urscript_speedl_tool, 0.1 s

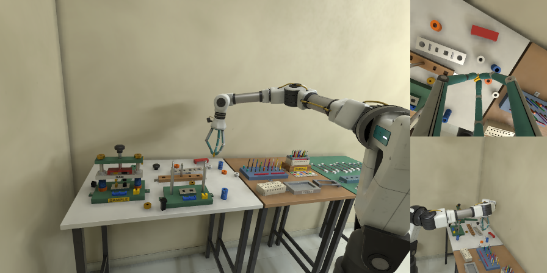R 94 396 1043, -2 100 5, 98 1 22, 6, tips 0 -11 199, 7 4 199, -8 5 200. Base. Camera 515, 3 28 96, 100 -10 0

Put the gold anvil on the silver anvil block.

speedl(in_tool([-0.184, -0.185, -0.072, 0.00, -0.01, -0.49]), a=5)
rq_move(255)
set_thumb([0.000, 0.011, -0.002])
set_index([-0.011, -0.003, -0.011])
set_middle([0.000, 0.000, 0.000])
set_base([0.000, 0.000, 0.00])
